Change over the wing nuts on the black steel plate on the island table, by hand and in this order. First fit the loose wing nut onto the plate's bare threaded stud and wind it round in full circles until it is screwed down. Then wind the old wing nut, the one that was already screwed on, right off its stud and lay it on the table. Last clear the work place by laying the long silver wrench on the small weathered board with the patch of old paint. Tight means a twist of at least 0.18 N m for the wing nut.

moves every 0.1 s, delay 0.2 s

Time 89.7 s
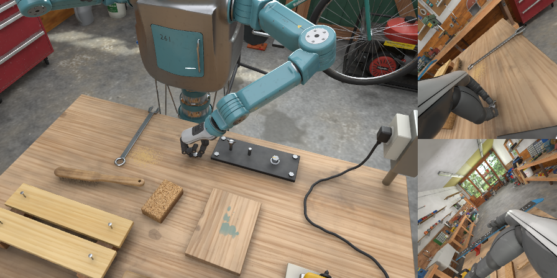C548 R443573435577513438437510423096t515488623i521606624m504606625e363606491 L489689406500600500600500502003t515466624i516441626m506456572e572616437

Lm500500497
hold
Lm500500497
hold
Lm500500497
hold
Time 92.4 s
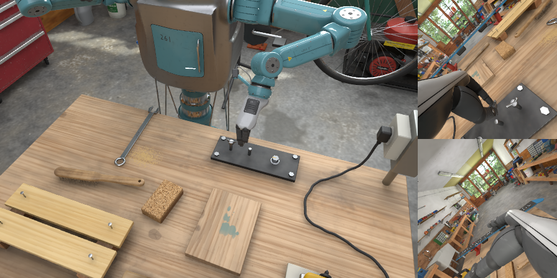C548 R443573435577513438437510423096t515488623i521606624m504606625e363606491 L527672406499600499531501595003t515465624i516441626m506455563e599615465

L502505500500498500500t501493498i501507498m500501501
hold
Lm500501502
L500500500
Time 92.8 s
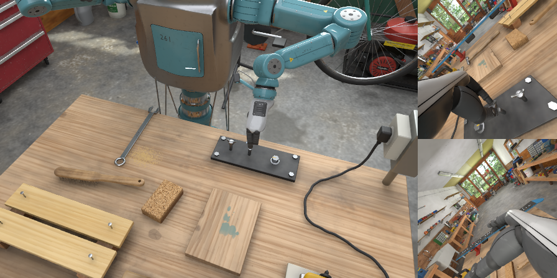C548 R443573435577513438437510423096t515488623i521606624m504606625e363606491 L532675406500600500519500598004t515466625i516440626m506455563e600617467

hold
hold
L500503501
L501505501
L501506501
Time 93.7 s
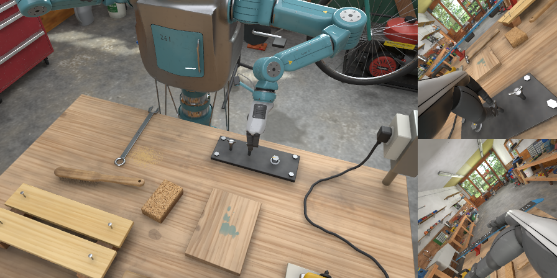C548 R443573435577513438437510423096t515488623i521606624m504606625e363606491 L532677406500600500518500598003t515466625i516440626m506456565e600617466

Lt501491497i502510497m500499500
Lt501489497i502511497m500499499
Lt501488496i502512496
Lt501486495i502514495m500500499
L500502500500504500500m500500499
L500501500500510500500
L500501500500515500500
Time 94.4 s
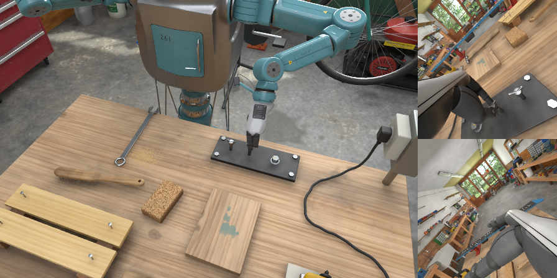C548 R443573435577513438437510423096t515488623i521606624m504606625e363606491 L532677406500600499519501598003t515466624i516441626m506455564e600617466

L500502500500520500500t501486496
L500502500501527499500
L500502500501535499500
L500502500501539500500
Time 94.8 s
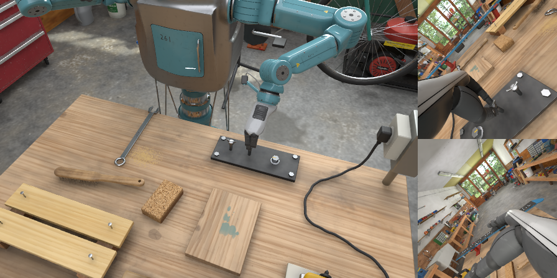C548 R443573435577513438437510423096t515488623i521606624m504606625e363606491 L532678406500600499542500591003t516466624i516441626m506455563e601618470

L500502500501541501500
L500502500500542500500
L499502500500543500500
L499502500500541500500
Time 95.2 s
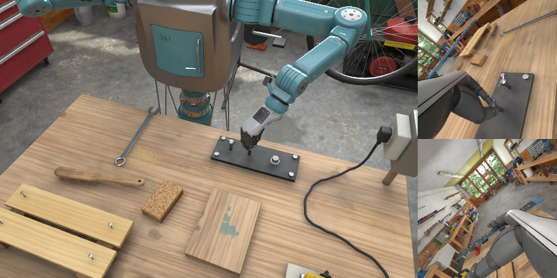C548 R443573435577513438437510423096t515488623i521606624m504606625e363606491 L532678406501600500584499554003t517465624i516440626m506455563e601618470

L499502500500533501500e487491477
L499501501501523500500t499492498i501509498
L498501502501512500500t500498500i500501500
L496501502t500501500i500499500
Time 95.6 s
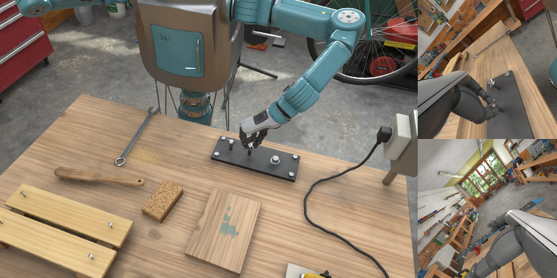C548 R443573435577513438437510423096t515488623i521606624m504606625e363606491 L531678406500600499600500509003t517466624i516441626m506455563e597615461

L495500501i500498500
L495499499500497500500t501500499i500497500
L494498495500491500500t501500499i500496500
L493498492500486500500t500503499i499493500m500501503
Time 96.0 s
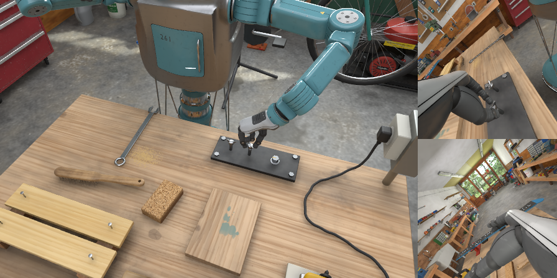C548 R443573435577513438437510423096t515488623i521606624m504606625e363606491 L530678406500600500600500499008t516471625i516440626m506455563e595614459

L493499490499484500500t498502499m500500504
L492499491499483500500m500503505
L491499493500483500500t497497498m500501506
L491500494500483501500t498494498m500499504
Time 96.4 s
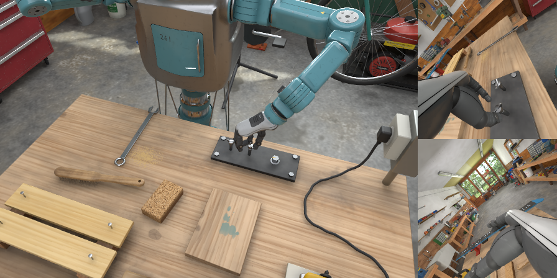C548 R443573435577513438437510423096t515488623i521606624m504606625e363606491 L528677403501600500598499519020t517479625i515433626m506456566e595614459

L491500497500483501500t499492498i500500499m500499504
L491500501500482500500t501492499
L493499503499482500500t503492500m500500502
L495499505499483500500t505494500m500500502
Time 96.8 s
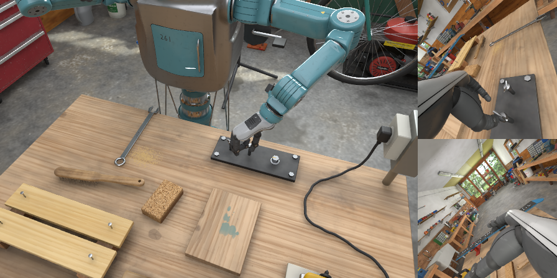C548 R443573435577513438437510423096t515488623i521606624m504606625e363606491 L525678401500600500591499542018t511478623i515432625m507456572e595614460

L498500507500483500500t506496500
L500501508500483501500t507500500
L504501507500482501500t506502501
L507501506500482500500t505505502
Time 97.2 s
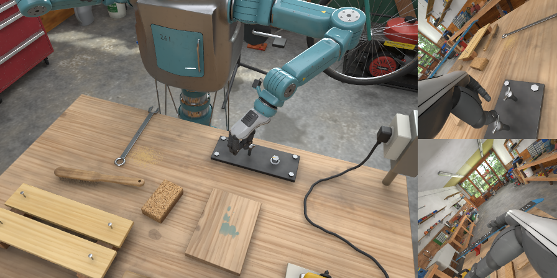C548 R443573435577513438437510423096t515488623i521606624m504606625e363606491 L524677403501600500578500563009t513469623i515432625m507457574e597615462

L509501505500483500500t503506502
L510501503500483500500t501507502
L512501500500483500500t499508501
L512501497500483500500t497507501
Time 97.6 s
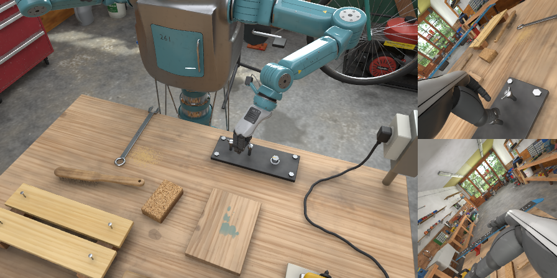C548 R443573435577513438437510423096t515488623i521606624m504606625e363606491 L526678405500600500560500580011t519470624i515432625m507457574e599616465

L512501495500483500500t495506500
L511500493500483500500t494504500
L509500491499483500500t493501500
L506500490499483500500t493498500
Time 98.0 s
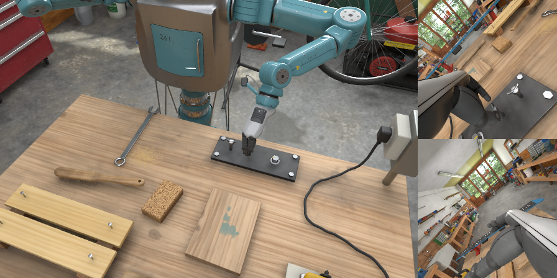C548 R443573435577513438437510423096t515488623i521606624m504606625e363606491 L531678404500600500539500592019t520478625i515432625m507457574e600617467

L504501490500484500500t495495499
L501501490500484500500t497493499
L498500490500484500500t499492499e489492482
L496500492500483500500t501491499e487490481
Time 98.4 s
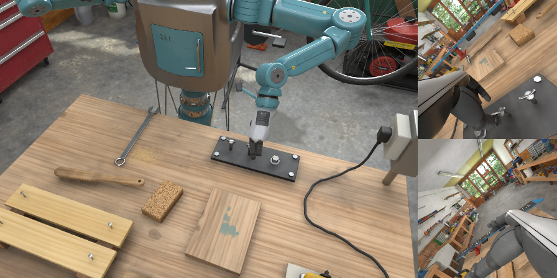C548 R443573435577513438437510423096t515488623i521606624m504606625e363606491 L533678401500600500518500598022t513481625i515432625m507457574e599616465

L495500495500483500500t504491499e486491481
L493500498499484500500t506493499
L493500501500484499500t506496500
L494499503500486500500t507499500
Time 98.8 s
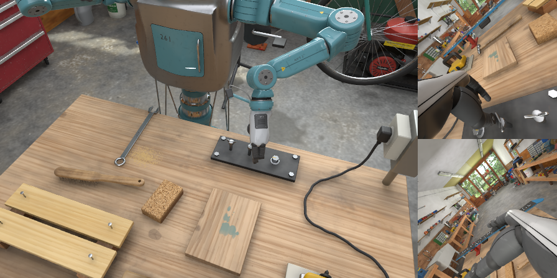C548 R443573435577513438437510423096t515488623i521606624m504606625e363606491 L533678397500600500490500600014t510473624i515432625m507457574e594613457

L497495502500492500500t506501501
L500491502t505503501
L501489507t503505501
L501491513t500505501
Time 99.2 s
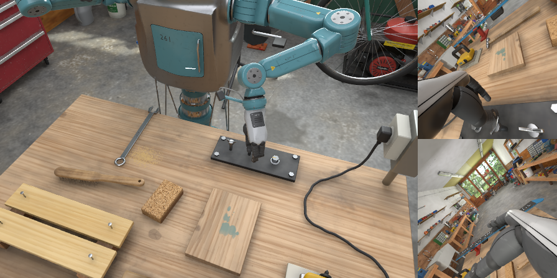C548 R443573435577513438437510423096t515488623i521606624m504606625e363606491 L531677398500600499475501597010t516469623i515432625m507457574e590612452

L500495518t498504501
L500498518t497503500
L500500513t498501500
L500501507
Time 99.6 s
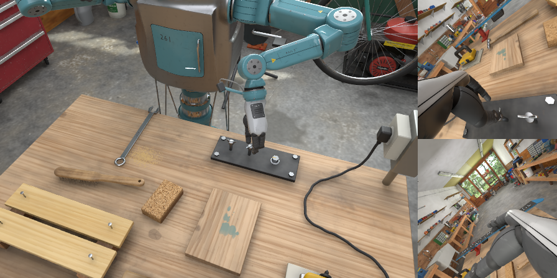C548 R443573435577513438437510423096t515488623i521606624m504606625e363606491 L531674402500600499475501597014t518474624i515432625m507457574e592612455

L500500503t499500500
L501500501
hold
hold
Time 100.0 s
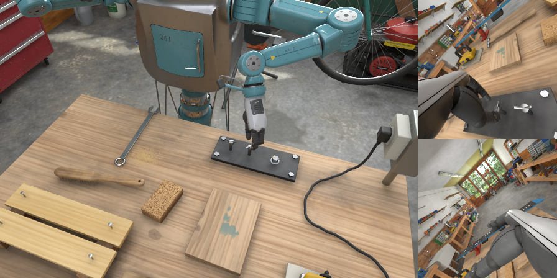C548 R443573435577513438437510423096t515488623i521606624m504606625e363606491 L531674406500600499475501597015t516475624i515432625m507457574e593612456

L500500500500497500500
L500501500500493500500
L499502500500488500500
L500502500500485500500
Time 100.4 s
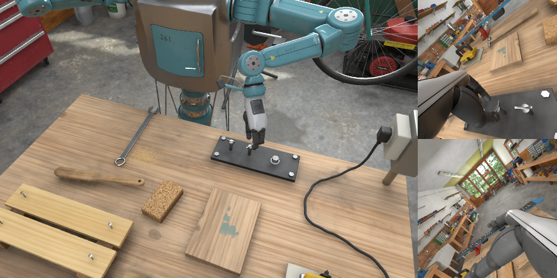C548 R443573435577513438437510423096t515488623i521606624m504606625e363606491 L532674406500600499472501596015t515475624i515432625m507457574e593612456

L500503500500485500500e486494486
L500506500500487500500
L500509500500492500500
L500511500
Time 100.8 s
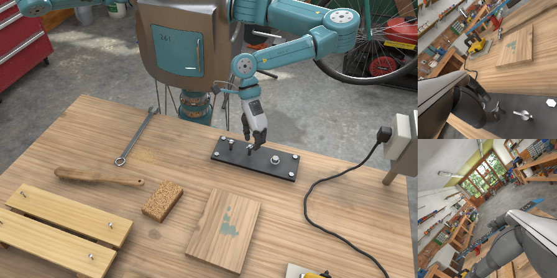C548 R443573435577513438437510423096t515488623i521606624m504606625e363606491 L531675406500600499453501588015t515475624i515432625m507457574e589611451

L500509500
L500506500
L500503500
hold
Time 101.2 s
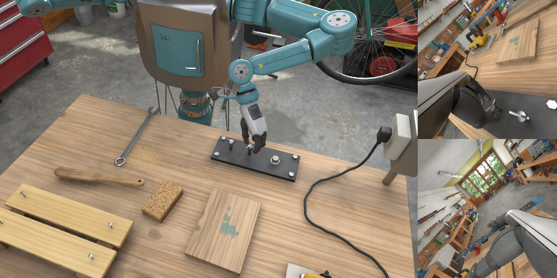C548 R443573435577513438437510423096t515488623i521606624m504606625e363606491 L532679406500600499449500586015t515475624i515432625m507457574e586611449

hold
Lt500495500i500504500
hold
Lt500495500i500504500
Lt500496500i500504500
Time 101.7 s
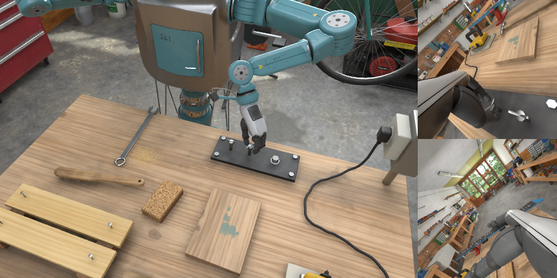C548 R443573435577513438437510423096t515488623i521606624m504606625e363606491 L532679406500600499449500586012t515472624i515434625m507457574e586611449

Lt500496500i500504500
Lt500496500i501504500
Lt500501500i501504500
Li501504500
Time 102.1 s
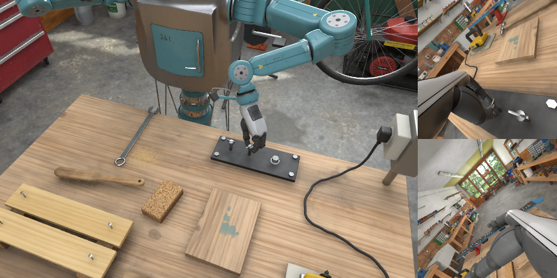C548 R443573435577513438437510423096t515488623i521606624m504606625e363606491 L532679406500600499449500586006t515468625i515438625m507457574e586611449

Lt500493498i500504499
Lt502482495i502514495m500500498
Lt503473490i504523490m500500497
Lt503471488i505525488m500500497
L500500500500504500500t503471488i505526487m500500497
L500500500500512500500m500500497
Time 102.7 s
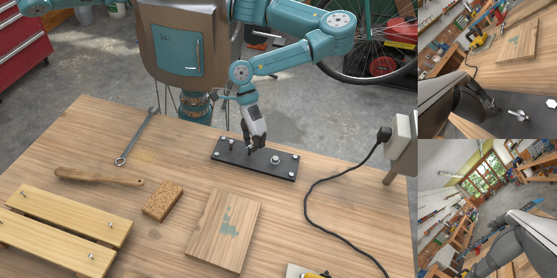C548 R443573435577513438437510423096t515488623i521606624m504606625e363606491 L531679406500600499449500586002t515466624i516442625m507456572e586611449

L500500500500523500500m500500497
L500501500500534500500m500500497
L500501500501540500500
L500501500500542500500m500500497
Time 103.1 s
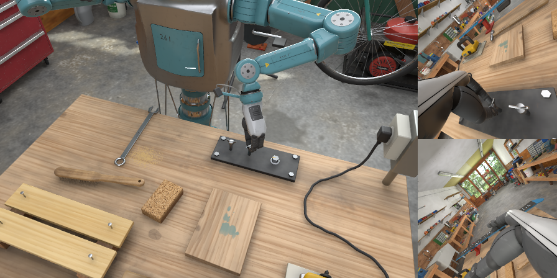C548 R443573435577513438437510423096t515488623i521606624m504606625e363606491 L531679406500600500471500596002t515466624i516442625m507456568e590613453

L500501499500542500500
L499501500500543500500m500500497
L498501500500538500500
L498501500500530501500t497473488i505525488m500499498
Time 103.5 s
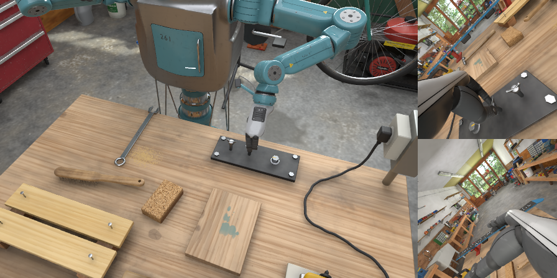C548 R443573435577513438437510423096t515488623i521606624m504606625e363606491 L532679406501600500523500597001t518465624i516442625m507456565e600617466

L498501501500523501500
L497501501501519500500t493473489
L497501501501522500500
L497501502501529500500t491474489i505526488
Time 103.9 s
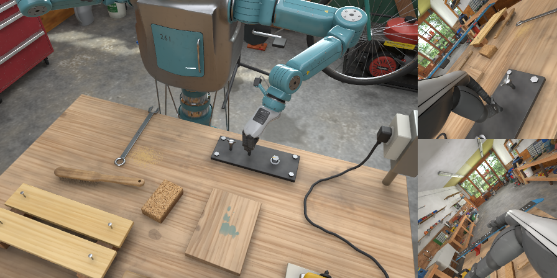C548 R443573435577513438437510423096t515488623i521606624m504606625e363606491 L532679406500600499566501575001t523464624i516442625m507455563e602618471

L497501502501530500500
L497501502501525500500t488475488i505526487
L496500503501516500500
L496500503501508500500t485475489i505527487
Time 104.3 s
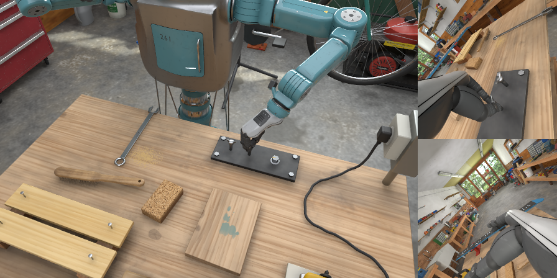C548 R443573435577514438437510423096t515488623i521606624m504606625e363606491 L532679405501600499586500550000t526463624i516442625m507455563e601618468

hold
Lt483475489
hold
L500500500500500500500t482475488i505527486
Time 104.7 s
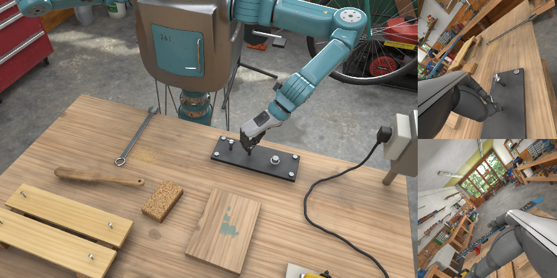C548 R443573435577514438437510423096t515488623i521606624m504606625e363606491 L532679405500600498592500538000t526463624i516442625m507455563e600617466

hold
hold
hold
L500500500500500500500
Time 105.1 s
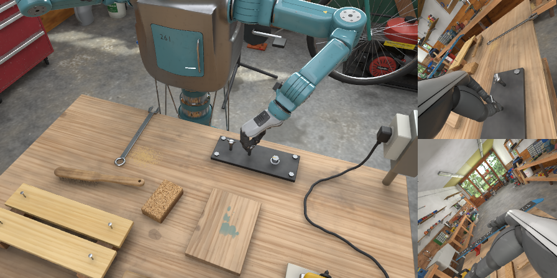C548 R443573435577513438437510423096t515488623i521606624m504606625e363606491 L532679405500600498592501539000t526463624i516442625m507455563e600617467

hold
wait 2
L500500500501500500500t485476489i505527487
L498501501502495500500t495489496i503514495
L497501503502488500500t500501500i500499500
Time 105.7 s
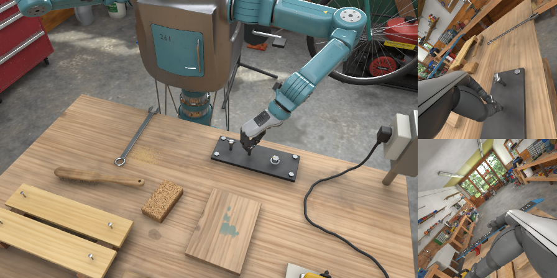C548 R443573435577513438437510423096t515488623i521606624m504606625e363606491 L532679405500600498592501540000t526463624i516442625m507455563e600617467

L497500504501484500500
L498500504501483500500t500501500i500498500
L499497502500487500500t500501500i500499500
L500493500500493500500t500503500i500498500
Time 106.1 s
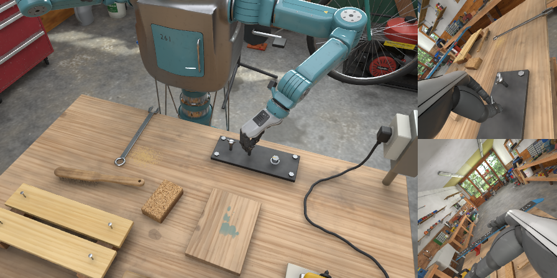C548 R443573435577514438437510423096t515488623i521606624m504606625e363606491 L532679405500600500586500550003t526465624i516440625m507455563e601618468

L500488500t495508500i499493499m500500502
L499486501500501500500t492507501i499493500m500501507
L496488501500510501500t492505500i500496500m500501505
L494492502500521500500t494503500m499501507
